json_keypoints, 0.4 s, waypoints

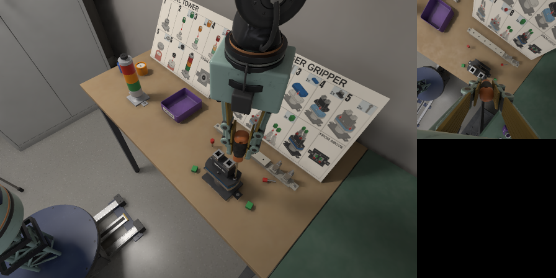R 691 -544 240, 0 -2 -100, 45 -89 1, 31. Base. Camera 428 -722 687, 40 44 -80, 73 -69 -1
{"arm": {"points": [691.7, -541.6, 360.0, 679.6, -520.8, 239.7, 702.7, -566.3, 240.4]}, "base": [0.0, 0.0, 0.000]}

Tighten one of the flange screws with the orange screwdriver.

{"arm": {"points": [692.1, -544.8, 358.0, 693.1, -536.3, 237.9, 689.0, -555.8, 238.1]}, "base": [-0.1, 0.0, 0.000]}
